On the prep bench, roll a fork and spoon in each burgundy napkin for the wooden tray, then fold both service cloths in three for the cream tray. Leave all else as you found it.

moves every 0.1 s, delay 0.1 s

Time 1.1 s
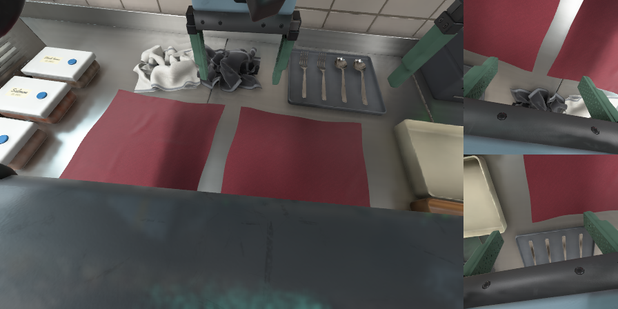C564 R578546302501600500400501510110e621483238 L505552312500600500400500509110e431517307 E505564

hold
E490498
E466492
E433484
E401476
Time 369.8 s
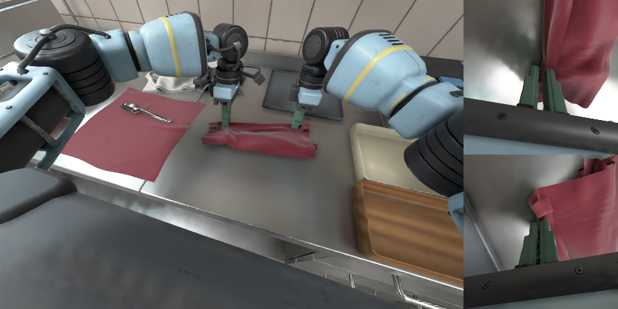C554 R553597346496598483478483404003e578543282 L498596349494597477478476405008e434538321 E517554

R500500500500500500504 L500500500500500500506
hold
hold
hold
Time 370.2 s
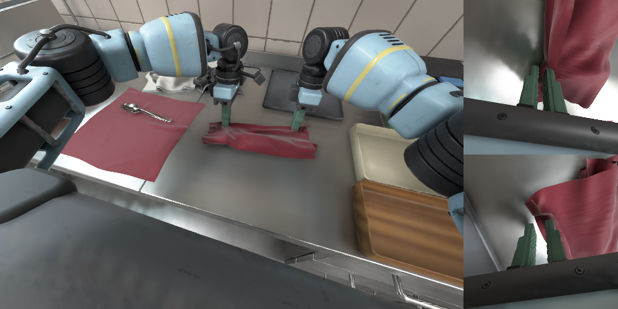C554 R553597346496598483478483404014e578543282 L497596349494597477478476405008e434538321 E517554

R500500500500500500504 L500500500500500500506
hold
hold
hold
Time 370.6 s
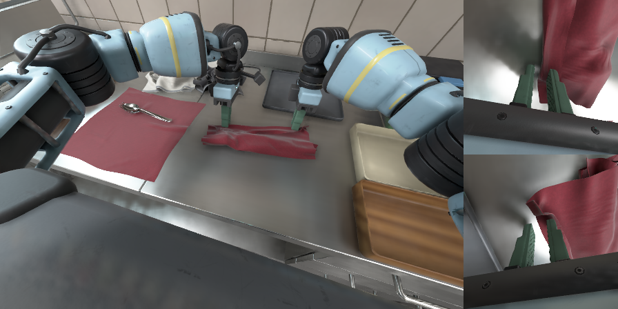C554 R553597346496598483478483404018e578543282 L497596349494597477478476405018e434538321 E517554

R500499500
R500496502 L501496503
R501491504 L501491505
R501488505 L501488506
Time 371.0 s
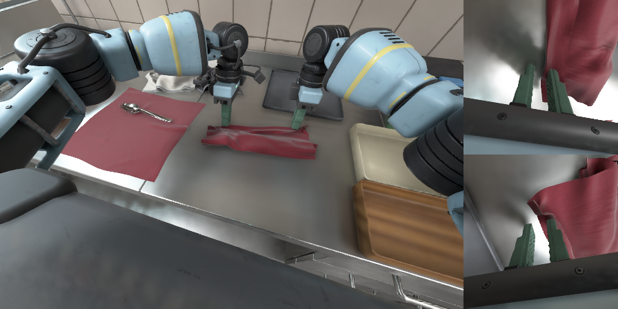C554 R553596346496598483478482404018e577543282 L498595349494597477478476405018e435537321 E517554

R501486505500500500503 L501487505500500500503
R500487503 L502488503
R501490501501500500506 L501489502500500500506
R501493498503500499500 L499491499503499499500
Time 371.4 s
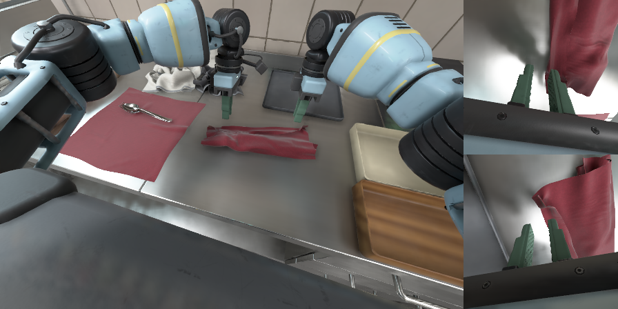C554 R553590348496598483478482404021e573540282 L498590351495597477478476405021e437535321 E517554

R501494493505499499506e527494494 L497493496507499499506
R501495484506498499500 L493494491509498499500
R502497476506499499505 L491494487509498498505
R501499471506499499500 L489496483508499498500
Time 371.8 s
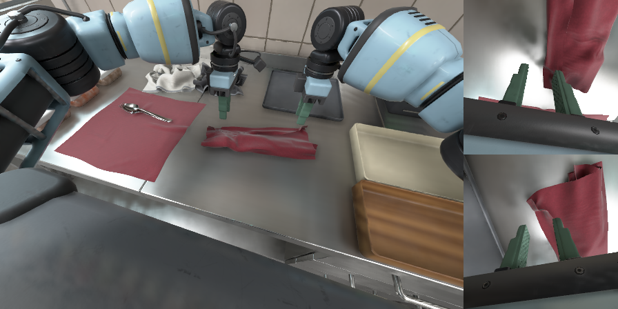C554 R554588343498600491480491402038e584538279 L496587349497599487480486403038e431532321 E517554

R501499468505499499504 L488497480507499498504e471491494
R501499468504499500500 L488498480507499499500e476491494
R500499471503499500500 L490499481506499499500
R500500481502499500500 L494500488503499499500
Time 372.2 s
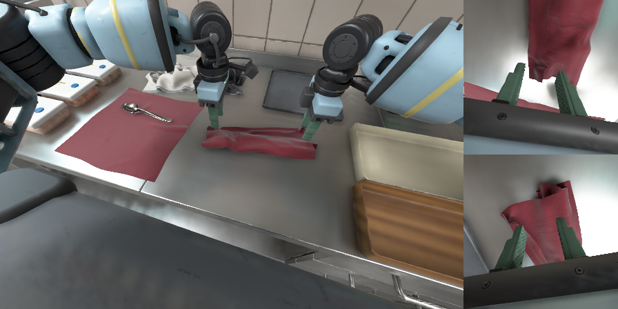C554 R554588330500600499481499402042e601539272 L491586340499600498481498402042e419529319 E517554

R500501493 L497500495
hold
hold
hold
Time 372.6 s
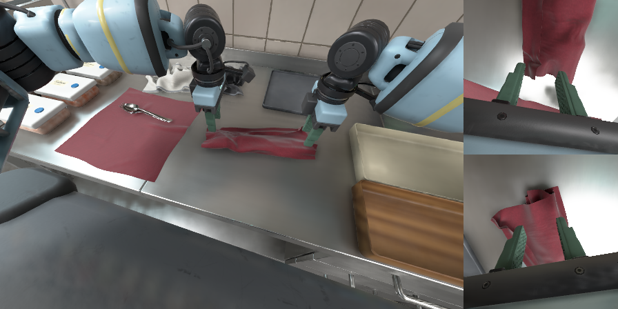C554 R554588327500600500482500402042e605539269 L490586338500600500482500402042e415529318 E517554

L500500500
hold
hold
hold
hold
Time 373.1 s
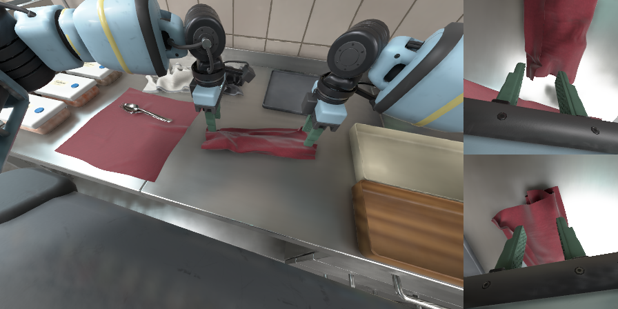C554 R554588327500600500482500402042e605539269 L490586338500600500482500402042e415529318 E517554

hold
hold
hold
hold
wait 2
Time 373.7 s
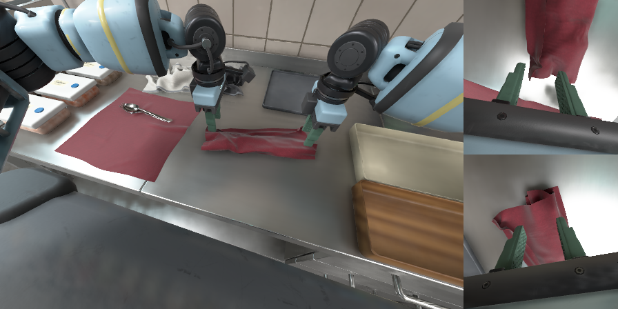C554 R554588327500600500482500402042e605539269 L490586338500600500482500402042e415529318 E517554

hold
hold
hold
hold
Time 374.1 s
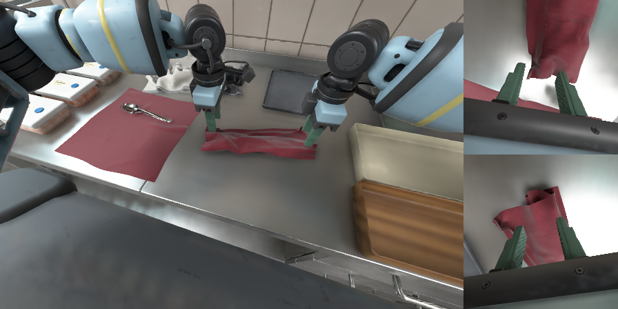C554 R554588327500600500482500402042e605539269 L490586338500600500482500402042e415529318 E517554

hold
hold
hold
hold
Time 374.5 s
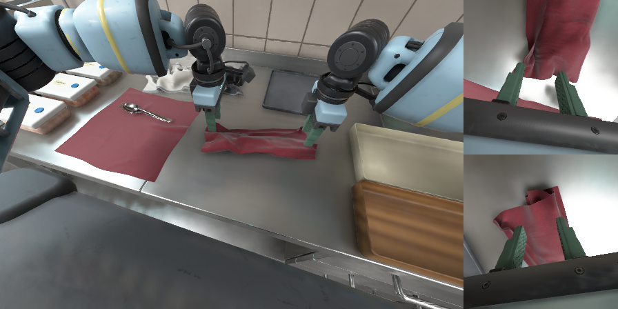C554 R554588327500600500482500402042e605539269 L490586338500600500482500402042e415529318 E517554

hold
hold
hold
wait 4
R502500501500504499500 L502500502500504500500
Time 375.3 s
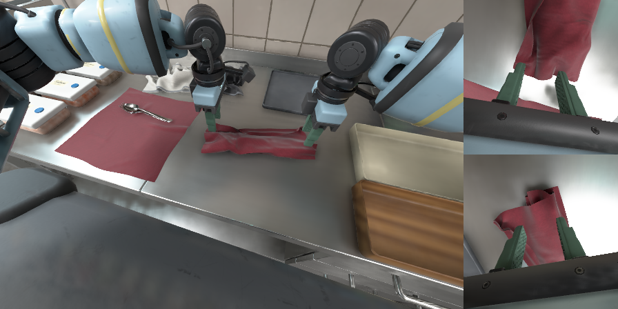C554 R554588327500600500482500402042e605539269 L490586338500600500482500402042e415529318 E517554

R503500503500508499500 L504500505500508500500
R504499504499510500500 L504500506500509500500
R504499505499511500500 L505500506499511500500
R504500505499512500500 L506500507499512499500
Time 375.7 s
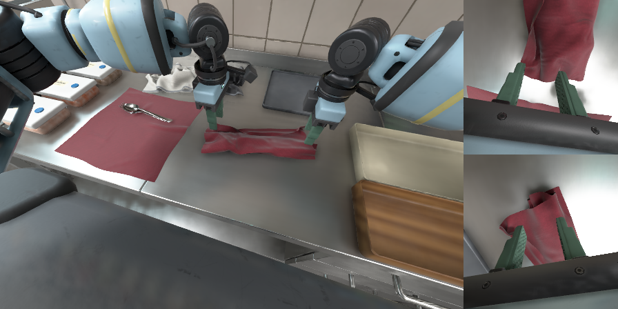C554 R555587328500600499470499405042e605539270 L491586340500600499470499404042e417529318 E517554

R505500505499513500497 L506500508500513499497
R506500506499514500500e499496500 L506501508500514500500
R506500506500515499500 L507501508499515500500
R506499507500515499500 L507500509499516499500
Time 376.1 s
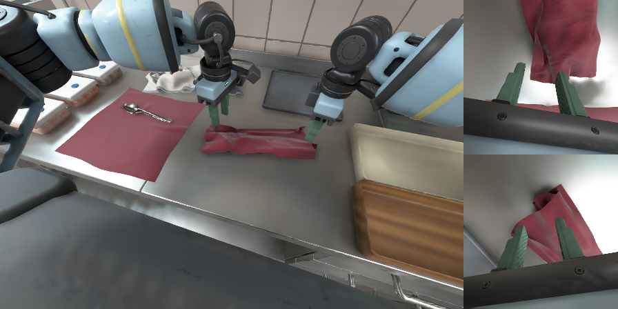C554 R558588330500600498454498411039e604539270 L494586343500600498454499411042e420530319 E517554

R506500507499516500500 L507500510499516499500
R506500507499517500500 L508500510499516499500
R507500507499517500500 L508501510499517499500
R507499507499517499500 L508501510500518500500
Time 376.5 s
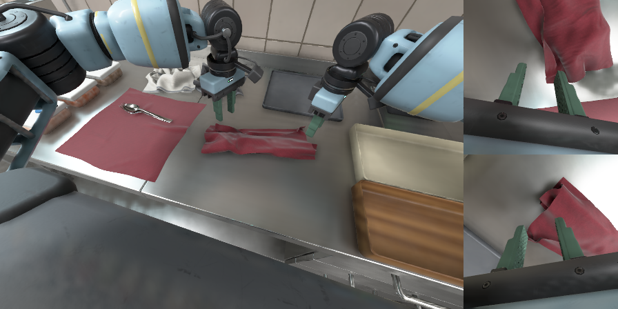C554 R561588333501600497431498428039e602538271 L498586348501600496431498428039e425532320 E517554

R507499507499518499497 L508500510500518500500
R507499507499518500500 L508500511499518499500
R507500507499518500500 L508500511499518499497
R507500507499518499500 L508500510499518499500
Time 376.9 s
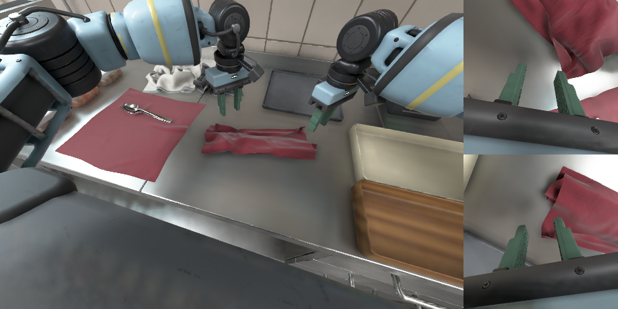C554 R564587337500600495414498450036e601539272 L501586353501600495413498450039e431533321 E517554

R507500507499518499500e496496502 L507501510499518499500
R507499508499518500500 L508501510500517500500
R506499508499517500497 L508500510500517500500
R506500507499516499500 L508500510499517499500
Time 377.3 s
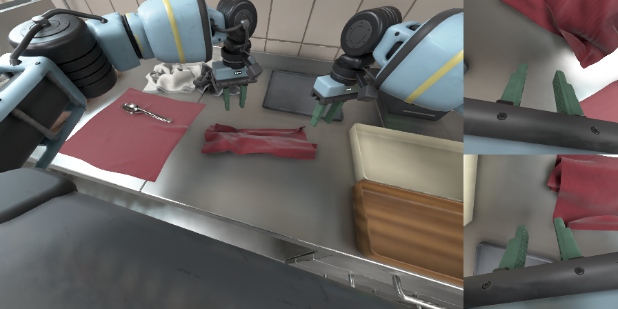C554 R567587340499600493403498476036e599537273 L505586357499600494403498475036e437534321 E517554

R506500506499516499500 L507501510499517499500
R506500506500516500500 L506501510500516499497
R506500506500515500500 L506500509500515500500
R506500506499514500500 L507500508499514500500
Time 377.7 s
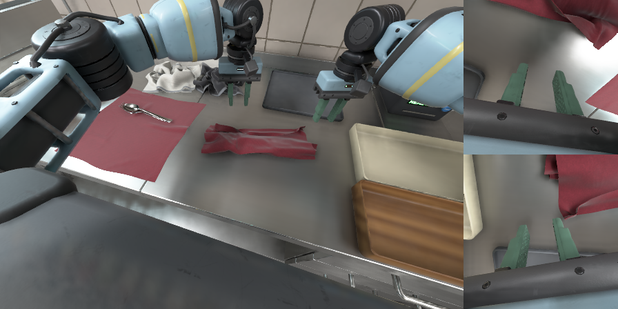C554 R570587342499600493400499500033e597538274 L508587361499600492400499501033e444535321 E517554

R505499506499514500500 L506500508499513499500
R504500506499513499500 L505501507500512499500
R503500505499511499500 L505501506500511500500
R504500504500510500500 L504501506500510500500
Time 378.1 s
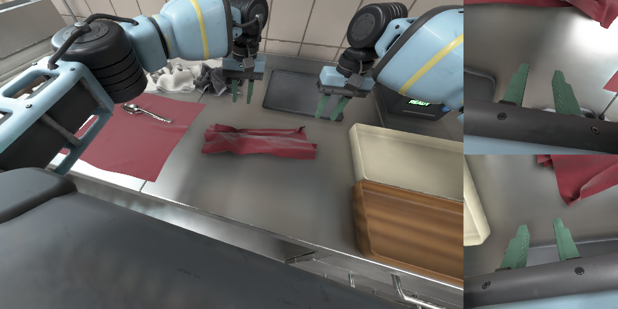C554 R572587345498600492402500521033e594538276 L510587365498600492402500521033e451535320 E517554

R504500503500508500500 L504500505500509500500
R502500502500505500500 L503500503500505500500
hold
hold
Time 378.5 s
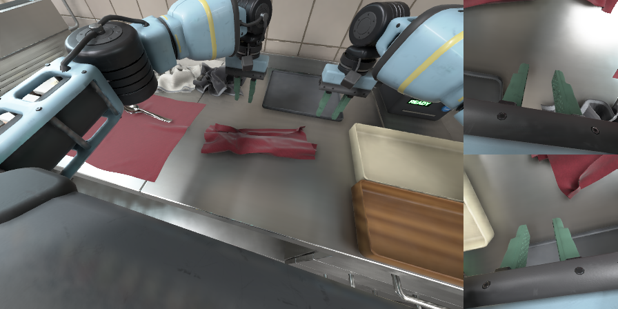C554 R573587346497600492405500531033e593538276 L512587367497600492405500531033e456535319 E517554

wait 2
B500501500
B500504500
B500508500
B500511500
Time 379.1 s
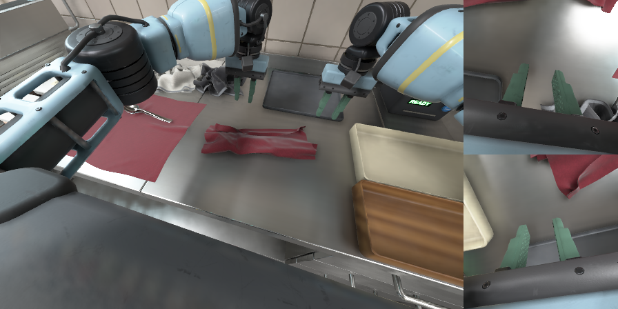C554 R573587346497600492405499531033e593538276 L512587367497600492405500531033e456535319 E517554

B500513499
R500500500 B499516499
B499519499
B500521499
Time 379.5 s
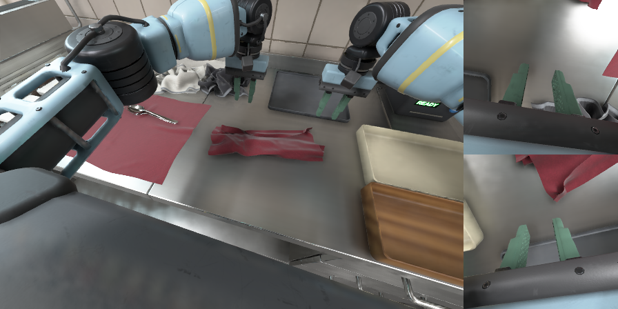C554 R573587346497600492405500531033e592538276 L512587367497600492405500530033e455535319 E517554

B500524499
B500526500
B500528499
B499530499
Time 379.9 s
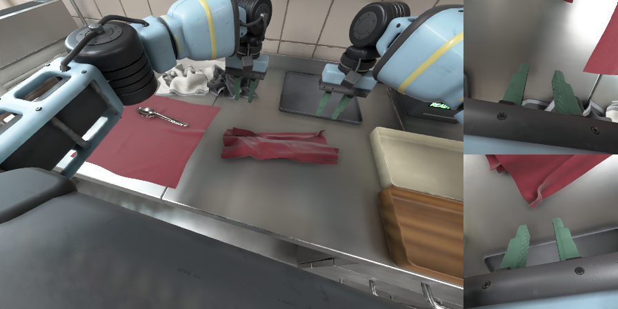C554 R573587346497600492405499531033e593538276 L512587367497600492405500530033e456535319 E517554

B499532499
B499534499
B500535499
B500536499
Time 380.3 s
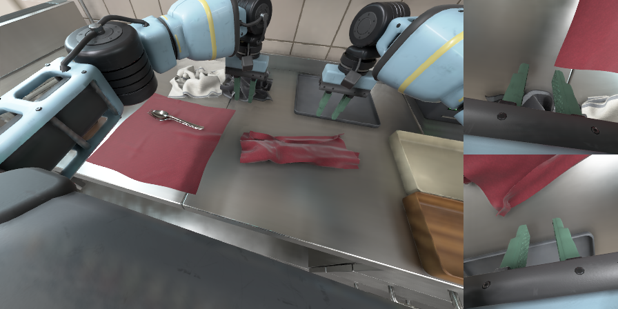C554 R573587346497600492405500531033e593538276 L512587367497600492405500530033e456535319 E517554

B500537499
B499538498
B499538498
B499538499
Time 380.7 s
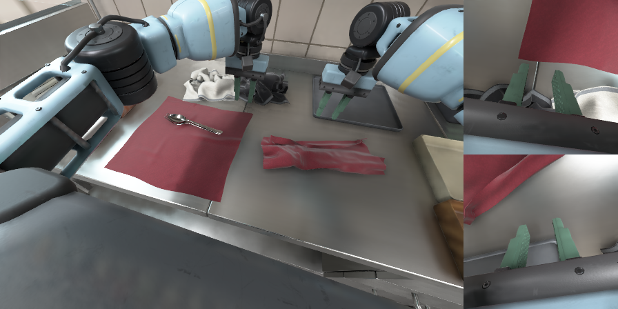C554 R573587346497600492405500531033e593538276 L512587367497600492405500530033e456535319 E517554

B500539499
B500539499
B500538499
B499537499
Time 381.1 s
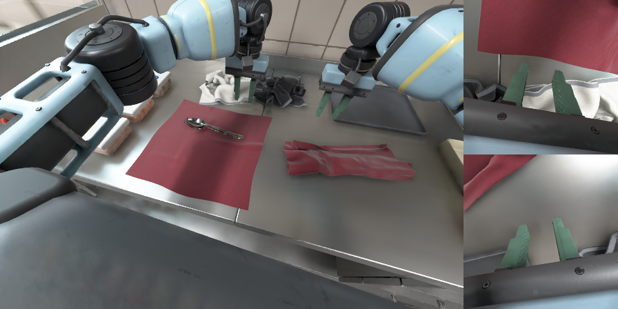C554 R573587346497600492405500531033e593538276 L512587367497600492405500530033e456535319 E517554

B499536498
B499535498
B500534499
B500533499
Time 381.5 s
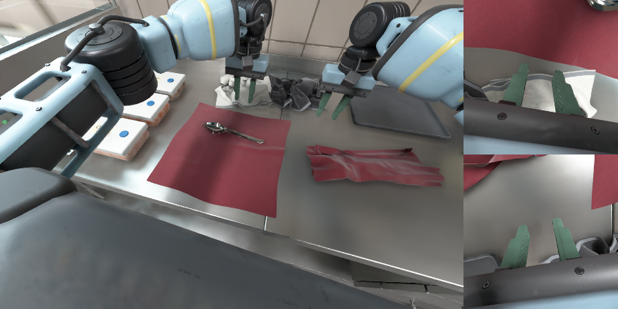C554 R573587346497600492405500531033e593538276 L512587367497600492405500530033e456535319 E517554

L500500500 B500531499
B499528499
B499526499
B500524499
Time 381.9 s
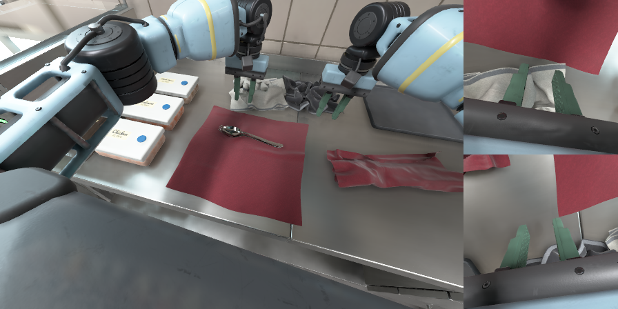C554 R573587346497600492405500531033e593538276 L512587366497600492405500530033e456535319 E517554

B500522499
B500520500
B500517500
B500514499
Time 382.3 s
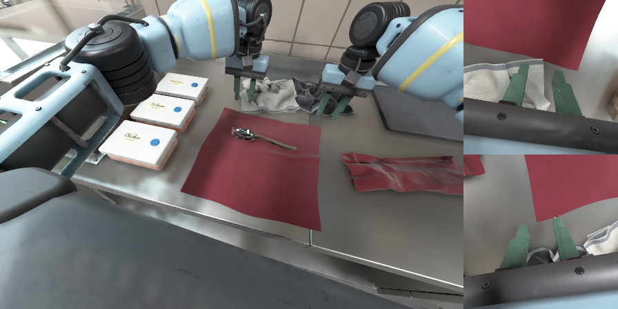C554 R573587346497600492405500531033e592538276 L512587366497600492405500530033e455535319 E517554

B499511499
B499508500
B500505500
hold
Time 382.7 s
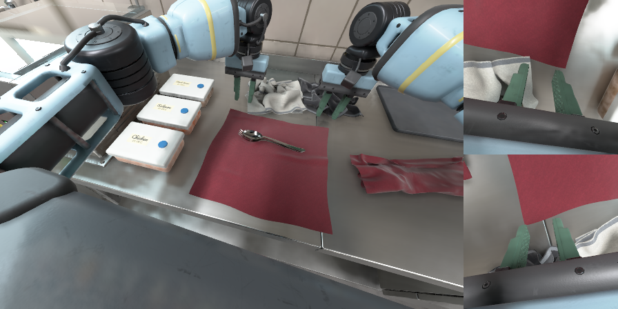C554 R573587346497600492405500531033e593538276 L512587366497600492405500530033e456535319 E517554

hold
hold
hold
hold
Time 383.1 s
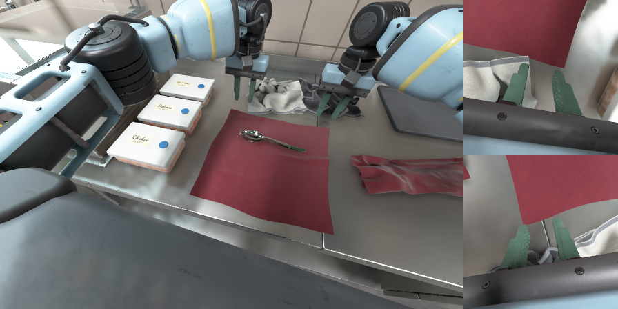C554 R573587346497600492405500531033e593538276 L512587366497600492405500530033e456535319 E517554

hold
hold
R500506500 L498506500
R500513500 L496512499
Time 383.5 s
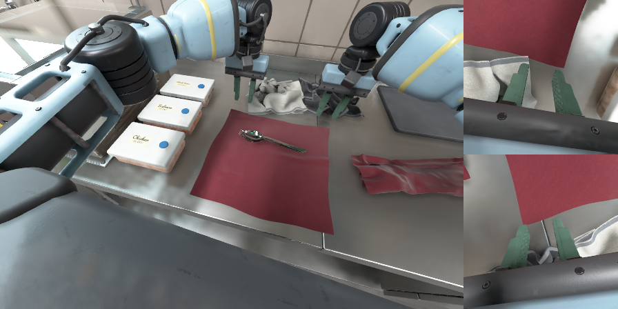C554 R573587346497600492405500531033e593538276 L512587366497600492405500530033e456535319 E517554

R500517500500499500500 L494516499500499500500
R499517500 L494516499
R499516500500499500500 L495516499
R500514500 L496515499500499500500
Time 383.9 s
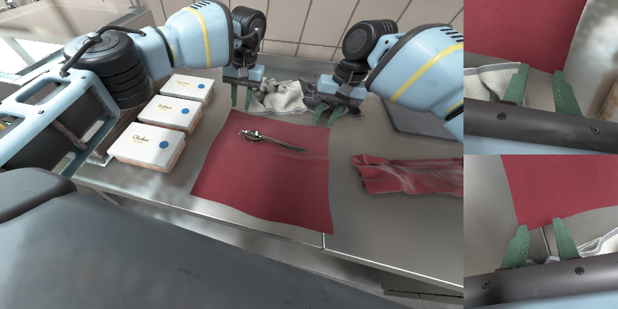C554 R573593346497600492405500530033e593541276 L510593366497600492405500530033e452538320 E517554

R500512500 L498512500
R500510500 L500509500
R501506500 L500506500
R500504500 L500504500
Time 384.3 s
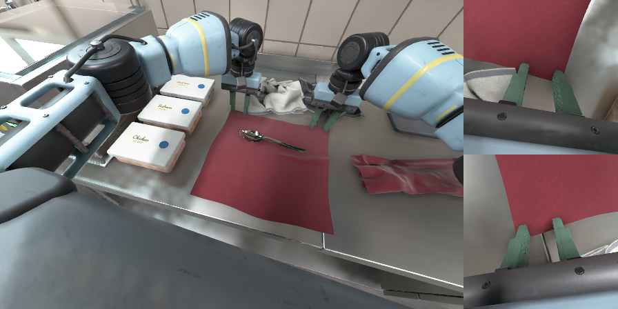C554 R573599346497600492404500529033e593544276 L508599366497600492404500529033e451541320 E517554

R500503500500500500497 L500504500500500500497
L500503500499500500496
hold
L501504500500500499503
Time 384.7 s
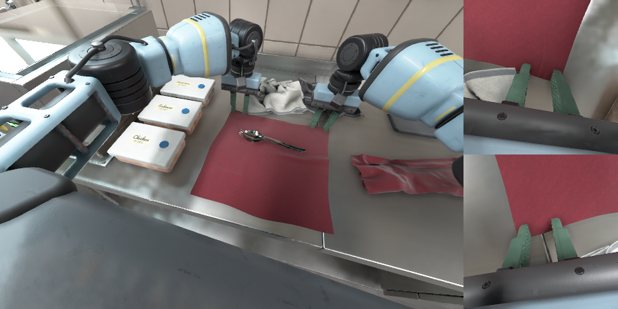C554 R573599346497600492404500529030e593545276 L508599366497600492404500529029e451541321 E517554

hold
L500503500499500500500
R500502501500500500503
hold
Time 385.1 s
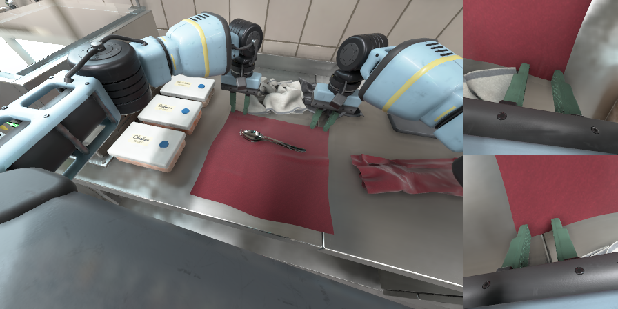C554 R573599346498600492404500529030e593545276 L509599366497600492404500529032e451541321 E517554

hold
R499502500499500501494 L501504500500500500495
R498502501499500501490 L502504499500500500490
R497503501 L502503499
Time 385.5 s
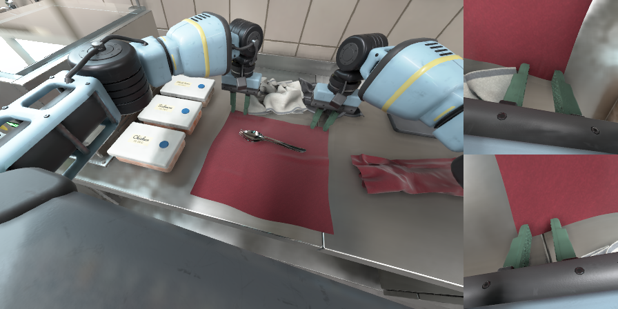C554 R573599346497600492404500529023e593545276 L509599366497600492404500529026e451541321 E517554

R497503501500499500495 L502503499499500500496
R497502501 L503503499
R497502501500500500495 L503503499499500499495
R497502501 L503503499
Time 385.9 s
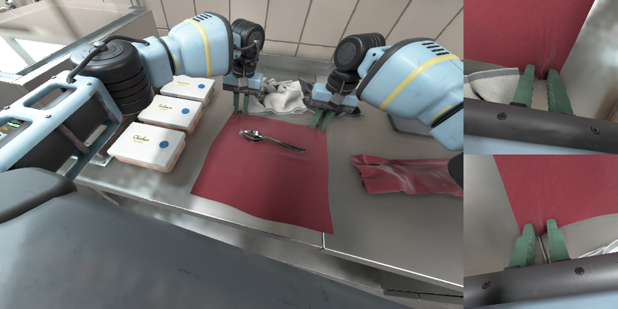C554 R572599347498600492404500529014e592545277 L510599366497600492404500529014e452541321 E517554

R497502501500500501496 L503504499500500500496
R497502501 L503504499
R497502501500500500497 L503503499500500500497
R497502501
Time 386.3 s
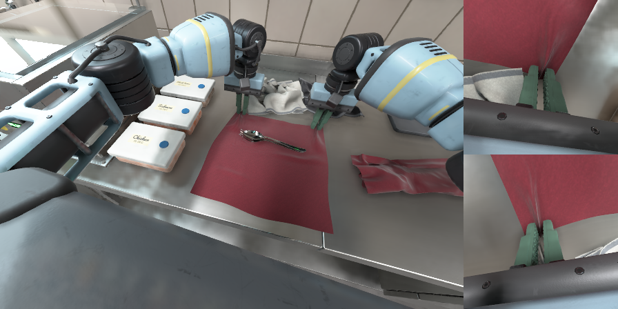C554 R571599347498600492404500529003e592545277 L511599365497600492404500529004e453541320 E517554

R497502501499500500495 L502503500
R497502501 L503503500
R498502501500500501500 L503503499
hold
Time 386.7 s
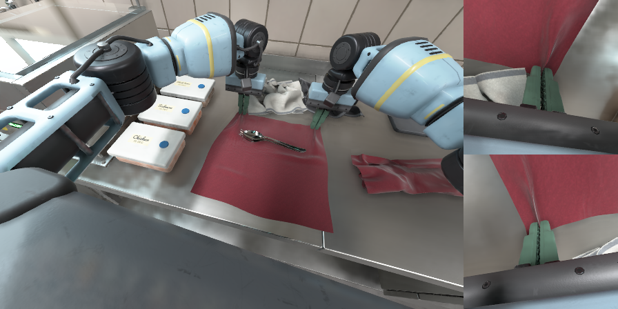C554 R570599347498600491404501529002e590545278 L512599365498600492404500528004e454541320 E517554

R499502500
hold
hold
hold
R500499500501500500500 L500500500501500499500
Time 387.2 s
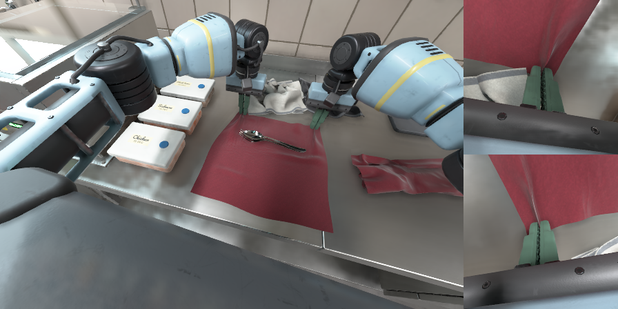C554 R569599347497600492404500529002e591545277 L512599365498600492404500529004e454541320 E517554

R499496500503500499500 L500497500503500499500
R499493499505500498500 L500493500504500499495
R500491498506500498500 L500490499505500498500
R500490497506500499500e514492494 L499489497506500498500
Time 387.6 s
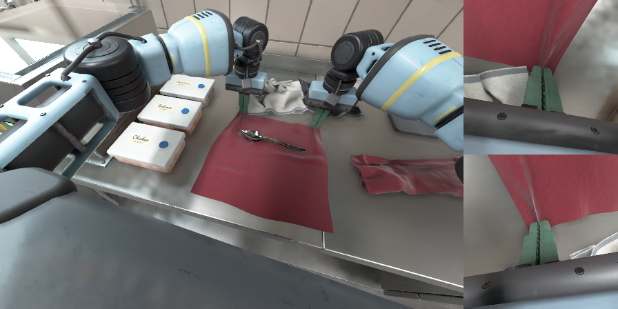C554 R569598347499600496404500529002e594544276 L512597365499600496404500529002e451540320 E517554

R499489496506500499500 L498489497507500498500
R498488495507500498500 L498488496507500498500
R498488494508500498500 L498487493508500498500
R498487492509500498500 L498485492509500497500
